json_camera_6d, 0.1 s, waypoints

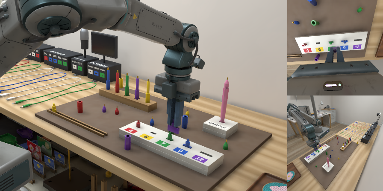R 82 67 906, -4 94 35, 77 25 -59, 10. Camera 1281, 3 -94 -35
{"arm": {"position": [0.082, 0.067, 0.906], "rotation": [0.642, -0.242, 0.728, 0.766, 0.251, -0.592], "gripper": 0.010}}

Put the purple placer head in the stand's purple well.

{"arm": {"position": [0.143, 0.088, 0.875], "rotation": [0.641, -0.245, 0.728, 0.767, 0.244, -0.593], "gripper": 0.000}}
